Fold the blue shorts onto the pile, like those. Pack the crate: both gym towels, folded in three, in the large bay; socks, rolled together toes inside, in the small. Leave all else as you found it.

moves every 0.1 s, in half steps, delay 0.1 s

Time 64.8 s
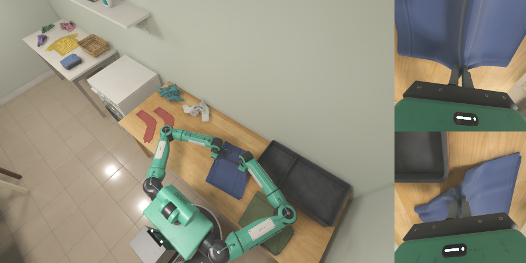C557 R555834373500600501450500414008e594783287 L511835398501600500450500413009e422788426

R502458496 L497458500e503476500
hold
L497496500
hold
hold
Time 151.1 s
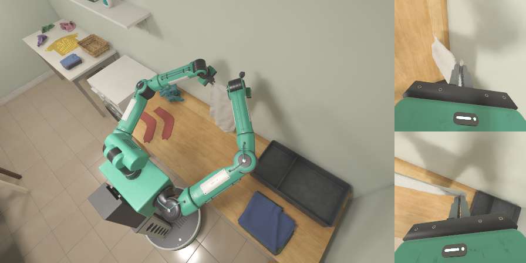C557 R551720440532587538594474480004e537700330 L508719478533587537569451553007e403705456

hold
hold
hold
hold
hold
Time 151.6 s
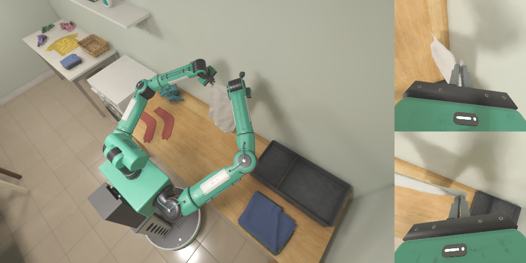C557 R551720440532587538594474480004e537700330 L508719478533587537569451553007e403705456

hold
hold
hold
hold
R503504497 L498504504
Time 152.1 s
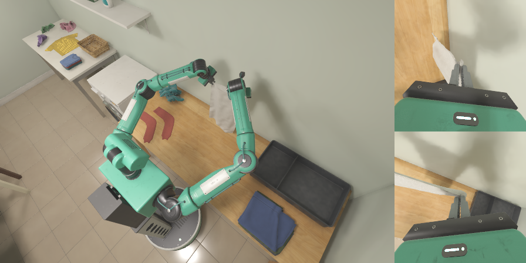C557 R551720440532587538594474480004e537700330 L508719478533587537569451553007e403705456

R512524511500502497500 L509524516504500499500
R524546524502502496500 L522546528
R532558533505502496500 L529558536503500497500
R529562530505502496500 L526560533505500496500
R511554509 L508554515
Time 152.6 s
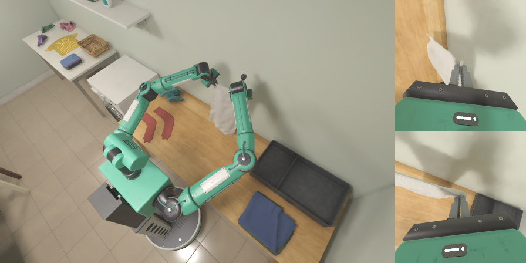C557 R557729446533586540594473479004e537704333 L513729484534586539568449552007e406710456

R491546487 L488546492e488524513
R482542476 L479542482e479522516
R480544475 L477542477e483520515
R472542466498502501500 L468544470498500501500
R462542454497502503500 L459544456495500504500
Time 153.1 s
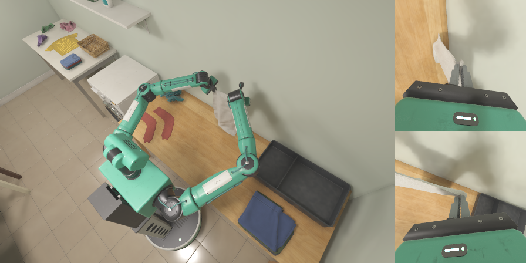C557 R554742443534585540594472479004e541710330 L511742481535585540568448552007e401716460

R455540446495502504500 L451540450497502505500
R453538443493502504500 L449536449497502505500
R453538443493502504500 L451538447495500504500
R454540445495502504500 L452542449494500505500e474518512
R459548451495500504500 L456548453e475516511
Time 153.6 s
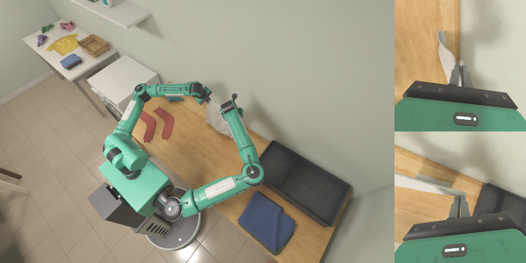C557 R542752430531588536595475480004e546713320 L499752467532587536570452554007e392721465

R463552455496498501500 L462554459498500504500
R464556459494496500500e510518481 L463556464498500504500
R466558458496496501500e508516482 L463558461495500504500
R464556459496496501500 L463556461
R465556457496496501500 L463558461497500503500
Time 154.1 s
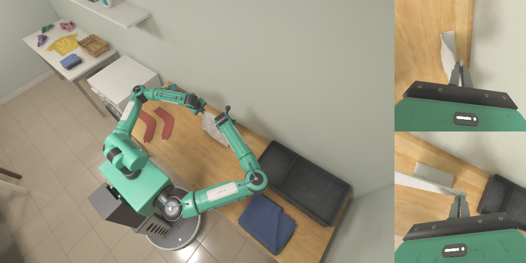C557 R533767419529589534596475484004e549717313 L489767456530589534570455555007e386726468

R465556457496496501500 L463558461498500504500
R463558458494496500500 L463558461498500504500
R463558458 L463558461497502503500e486524505
R463558458497496500500 L461558462495502504500
R463556458496496501500 L463556461
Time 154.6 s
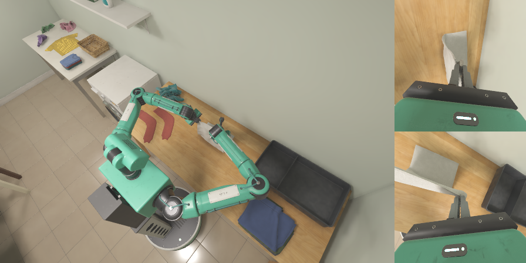C557 R523782408528591532596475488004e551723308 L480782446529590532571457555007e381734470

R465556457494496500500 L463558461498500504500
R465558457494496500500 L463558461498500504500
R463556458496496501500e503520497 L463554461497500503500
R463556458496496501500 L463556461495500504500
R463556458496494501500 L463556461
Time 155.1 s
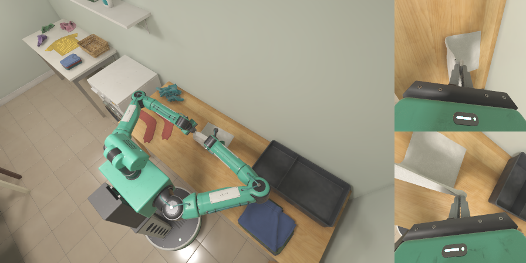C557 R514797398526592530597475493004e552729306 L471797436527591530572460556007e379742470

R463558458496494501500 L463556461497500503500e496530498
R464556459497496500500 L463554461497500503500e496544495
R466554461496496498500 L466554464e492574491
R467554462496494498500 L467556465e487596485
R468552464499492498500 L469552468e484590482
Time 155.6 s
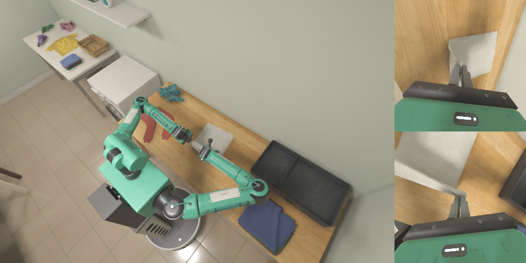C557 R506813387525593528597474499004e553737306 L462813425525592529573462557007e377755469

R468554464499492498500 L470554465e484584479
R470552465497492497500 L470552465e485576476
R470552465497494497500 L470552465e480574475
R467554465497494497500 L468554467e478572472
R470554465499492498500 L469552468e478564472
